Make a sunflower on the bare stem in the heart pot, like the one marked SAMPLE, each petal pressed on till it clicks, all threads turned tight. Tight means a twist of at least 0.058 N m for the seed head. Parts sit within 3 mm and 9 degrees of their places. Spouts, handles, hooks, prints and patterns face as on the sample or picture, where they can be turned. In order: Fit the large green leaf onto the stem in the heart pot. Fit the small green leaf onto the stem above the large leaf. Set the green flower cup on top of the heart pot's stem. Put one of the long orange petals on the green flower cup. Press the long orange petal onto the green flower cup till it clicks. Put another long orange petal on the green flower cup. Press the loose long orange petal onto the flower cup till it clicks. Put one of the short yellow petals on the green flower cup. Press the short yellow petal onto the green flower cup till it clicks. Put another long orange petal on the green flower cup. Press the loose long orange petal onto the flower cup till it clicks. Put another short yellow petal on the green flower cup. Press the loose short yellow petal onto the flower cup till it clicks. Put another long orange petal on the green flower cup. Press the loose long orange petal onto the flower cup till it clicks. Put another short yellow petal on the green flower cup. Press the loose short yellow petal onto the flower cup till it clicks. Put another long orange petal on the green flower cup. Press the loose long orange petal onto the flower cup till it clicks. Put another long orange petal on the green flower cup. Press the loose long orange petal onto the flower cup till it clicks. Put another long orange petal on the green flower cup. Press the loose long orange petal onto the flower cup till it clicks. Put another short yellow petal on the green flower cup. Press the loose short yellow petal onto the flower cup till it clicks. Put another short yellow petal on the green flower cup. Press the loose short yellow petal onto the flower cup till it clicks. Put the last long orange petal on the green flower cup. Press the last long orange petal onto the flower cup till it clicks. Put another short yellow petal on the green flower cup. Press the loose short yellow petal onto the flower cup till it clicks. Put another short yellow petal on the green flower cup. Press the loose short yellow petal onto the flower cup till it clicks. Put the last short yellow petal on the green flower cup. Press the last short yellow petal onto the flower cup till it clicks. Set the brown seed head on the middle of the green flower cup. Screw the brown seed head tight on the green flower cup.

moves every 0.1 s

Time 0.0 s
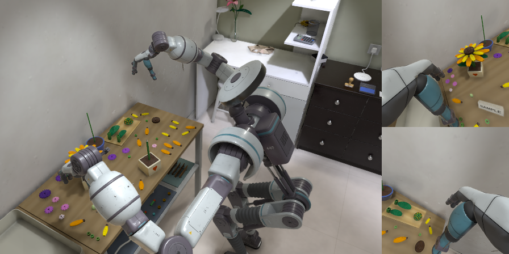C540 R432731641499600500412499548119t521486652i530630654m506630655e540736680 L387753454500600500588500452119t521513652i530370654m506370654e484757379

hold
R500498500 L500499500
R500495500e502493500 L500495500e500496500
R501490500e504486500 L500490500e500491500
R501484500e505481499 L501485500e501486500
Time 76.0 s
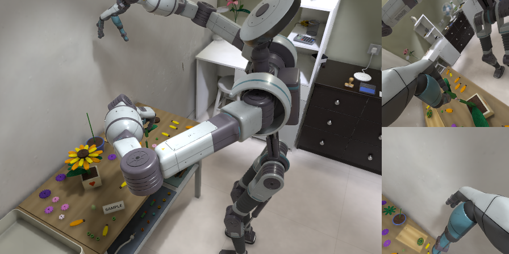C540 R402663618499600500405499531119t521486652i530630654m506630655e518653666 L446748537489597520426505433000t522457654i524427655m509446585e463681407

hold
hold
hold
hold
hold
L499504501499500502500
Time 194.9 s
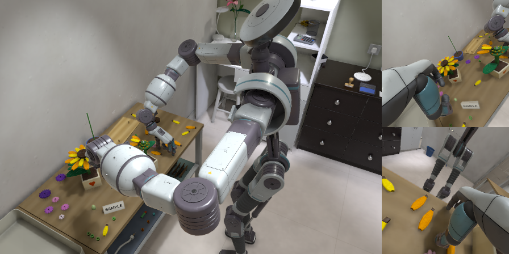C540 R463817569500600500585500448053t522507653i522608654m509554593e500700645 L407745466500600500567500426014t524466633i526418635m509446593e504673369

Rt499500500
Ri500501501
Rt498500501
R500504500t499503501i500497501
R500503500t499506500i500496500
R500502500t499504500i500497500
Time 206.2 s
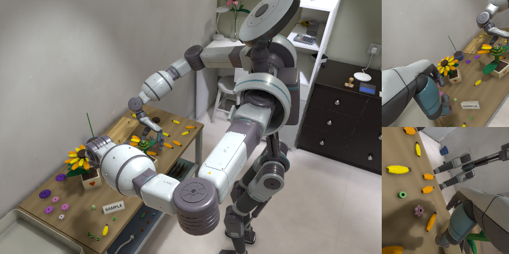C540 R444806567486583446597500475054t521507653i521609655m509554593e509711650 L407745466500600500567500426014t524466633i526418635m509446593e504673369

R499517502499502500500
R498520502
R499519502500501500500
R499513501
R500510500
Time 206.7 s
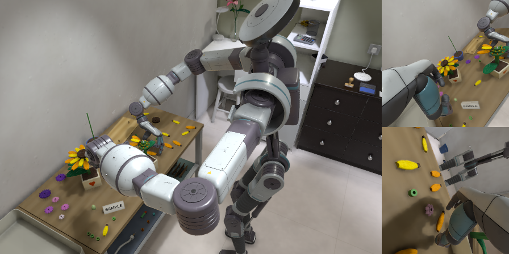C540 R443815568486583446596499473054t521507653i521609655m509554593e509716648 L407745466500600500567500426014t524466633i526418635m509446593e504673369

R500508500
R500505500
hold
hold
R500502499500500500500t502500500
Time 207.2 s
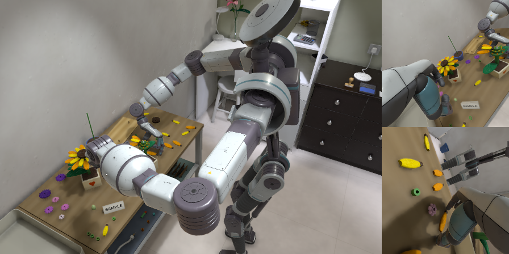C540 R443817568485583446596500473054t520507653i521609655m509554593e509717647 L407745466500600500567500426014t524466633i526418635m509446593e504673369

hold
Rt503500500
Rt502502500i500498500
R500501500t502505500i501495500
Rt501506500i500495500
Ri500494500
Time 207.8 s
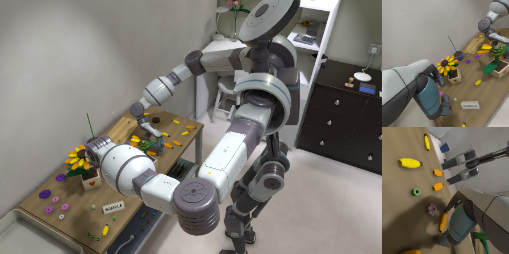C540 R443817568485583446596500473049t520510653i521605654m509554593e509717647 L407746466500600500567500426014t524466633i526418635m509446593e504673369

Rt501506500i500494500
R500500499i501495500
Rt502505500i501494500
Rt502505500i501495500
Rt501501500i500499500
Rt501503500i500498500m500500498
Rm500500496
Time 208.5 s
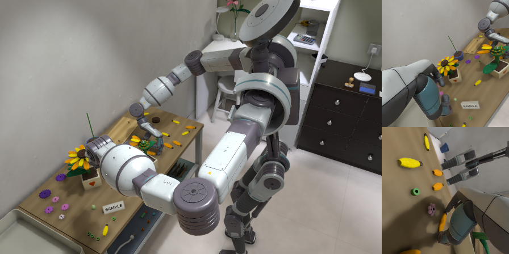C540 R443817568485583446596500473042t520514653i521599654m509554592e509717647 L407745466500600500567500426014t524466633i526418635m509446593e504673369

Rt501504500i500497500
R500501500m500500496
hold
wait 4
R500500500
R500498500
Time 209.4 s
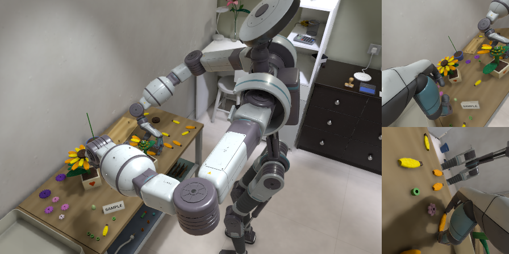C540 R443817568485583446596500473041t520515653i521598654m509554587e509717647 L407745466500600500567500426014t524466633i526418635m509446593e504673369

R499494500
R497492500500502500500
R494492500500504500500
R489495500500508500500t500504500i501497500
R483498501500512500500
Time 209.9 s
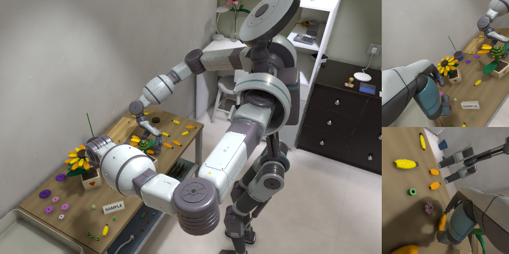C540 R440814568481583447594500467040t521515653i521598654m509554587e510716648 L407745466500600500567500426014t524466633i526418635m509446593e504673369

R479500501500516500500
R477501501500517500500
R477500501500516500500
R479500500500515500500
R485503500500511500500
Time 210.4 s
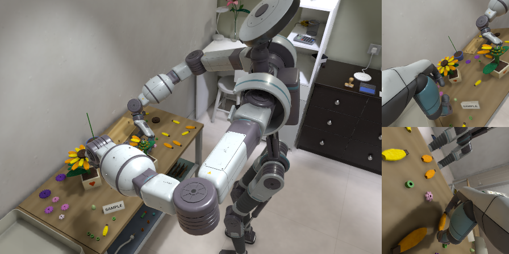C540 R428813568468583455581500442040t521516653i522598655m509554587e510717648 L407745466500600500567500426014t524466633i526418635m509446593e504673369

R492506500499507500500
R497508500
R499508500500501501500
hold
hold
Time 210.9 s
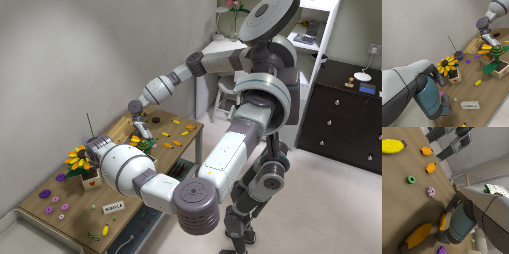C540 R426817569465583457577500437039t520517653i522598655m509554587e511719648 L407745466500600500567500426014t524466633i526418635m509446593e504673369

hold
Rt500502500
Rt500501500i500499500
Rt500499500i500501500
hold
Rt500499500i500502500
Rt500498500
Rt500496500i500504500
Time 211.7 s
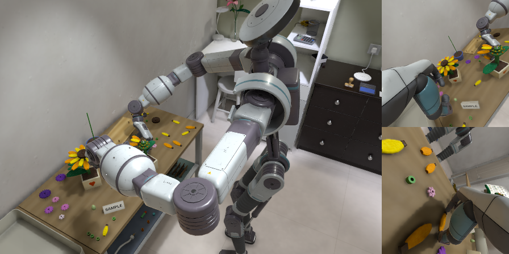C540 R426817568465583457577500437042t520515653i522600655m509554587e511719648 L407745466500600500567500426014t524466633i526418635m509446593e504673369

Rt501492500i500508500m500500502
Rt501492500i500510500m500500504
Rt501495500i500506500m500500504
Rt501498500i500501500m500500503
Rt501499500m500500502
hold
Rt502499500
hold
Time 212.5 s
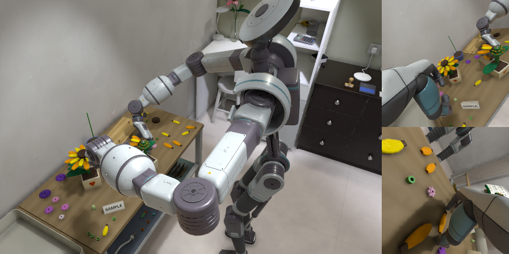C540 R426817568465583457578500437054t521507653i522608655m509554592e511719648 L407745466500600500567500426014t524466633i526418635m509446593e504673369

R500496501
R500490501t501500501
R499481500t500501500e499486507
R500475500t499502500
R500478500
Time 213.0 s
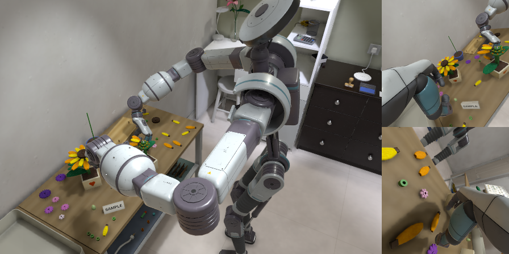C540 R425808569464583457577500437053t522508653i522608655m509554592e511714651 L407745466500600500567500426014t524466633i526418635m509446593e504673369

R501486500
R501494499
R500498500
hold
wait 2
Rt500498500i500503500
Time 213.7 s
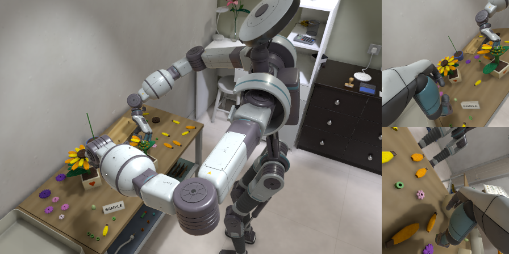C540 R426806569465583457577500437053t521508653i522608655m509554592e511712652 L407745466500600500567500426014t524466633i526418635m509446593e504673369

Rt500491501i500510501
Rt500483500i500513500
Rt500482499i500514499
Rt500487498i500512498
hold
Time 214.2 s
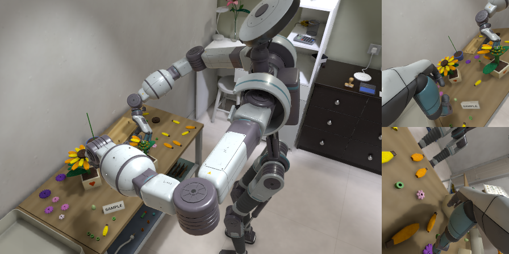C540 R426806569465583457577500437082t521488652i521627654m509554592e511712652 L407745466500600500567500426014t524466633i526418635m509446593e504673369

hold
hold
R500493500t500502501i500498501
R500485500t500505501i500495501
R499475501t500508501i500492501
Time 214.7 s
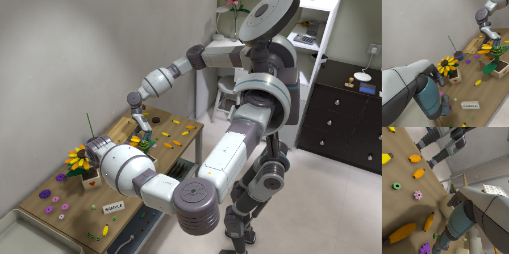C540 R425801569464583457577500437080t521489652i522624654m509554592e511711653 L407745466500600500567500426014t524466633i526418635m509446593e504673369

R500469500t500511501i500490501
R500459500t500512501i500490500
R500453500i500490500
R500456501i500490500
R502464502501502499500t500501498i500490496
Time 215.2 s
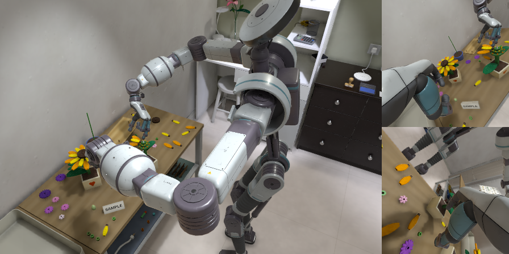C540 R426780569464583457577500436058t521503654i522608655m509554592e513700659 L407745466500600500567500426014t524466633i526418635m509446593e504673369

R507474508502507497500t500504499i501489490e510478516
R513481514503513496500t500508500i502490486
R519485517503516495500t500509499i502491485
R522485518504517495500t501510493i502491490
R523486518504517494500t502511486i502491495
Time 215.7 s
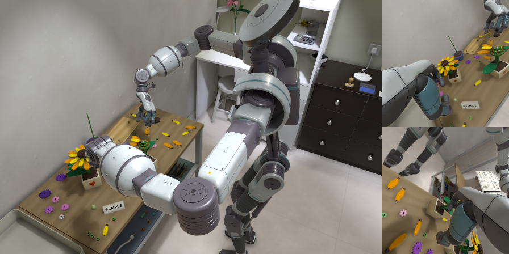C540 R434770577461588473558500418037t522515650i525590636m509554592e522688670 L407745466500600500567500426014t524466633i526418635m509446593e504673369

R523489517503517494500t502511481i500497498
R523493517502518494500t501509486i500497500
R524495517502518493500t500509493i500498500
R523500518502517493500t499501502i500498500
R519506518502517494500t500504501i501493498m500500498
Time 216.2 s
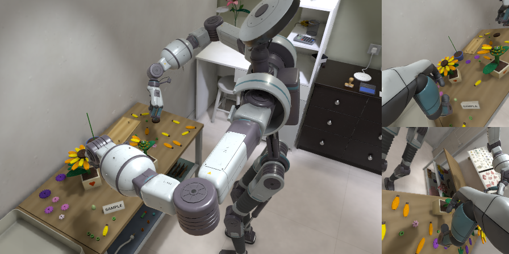C540 R446768587466593489528499404022t523527635i525585635m509554592e536679680 L407745466500600500567500426014t524466633i526418635m509446593e504673369

R510516515501517493500t501497499i500499500m500500501
R500522511501517493500t501501497m500500501
R491527503501517493500t500503498e488499494
R484527498500517493500t501506498i501496498m500500499e481499489
R481526494500517493500t501511497i502489496m500499496e477500486
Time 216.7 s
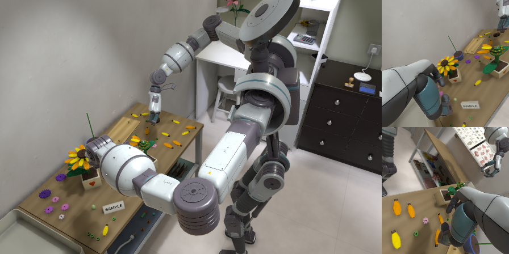C540 R444781591477597499496498400016t525531632i526582634m509554592e535678679 L407745466500600500567500426014t524466633i526418635m509446593e504673369

R481524491500518494500t500501500i500501500m499500500
R482525489499518494500i499505502m500500501
R481524488499518494500t499496502
R481523487498517494500
R481522485498517495500
